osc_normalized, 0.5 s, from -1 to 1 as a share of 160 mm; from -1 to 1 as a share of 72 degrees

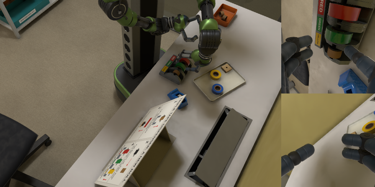R 293 47 143, 95 30 -2, 23 -77 -60, 38, tips 0 -28 129, 12 27 130, -12 27 130. L 367 -125 100, -58 -22 -78, 72 31 -62, 50, tips 0 35 146, 12 -33 147, -12 -32 147. Base. Camera 888 -790 1127, -42 33 -85, 61 79 0

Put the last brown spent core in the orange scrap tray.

[0.000, -0.003, 0.000, 0.000, 0.000, 0.000, 0.39, 0.000, 0.000, 0.000, 0.000, 0.000, 0.000, 0.000, 0.000, 0.000, -0.021, -0.144, -0.019, -0.018, 0.004, -0.039, 0.36, 0.000, -0.030, 0.000, 0.000, 0.028, 0.001, 0.000, 0.032, 0.000, 0.000, 0.000, 0.000]
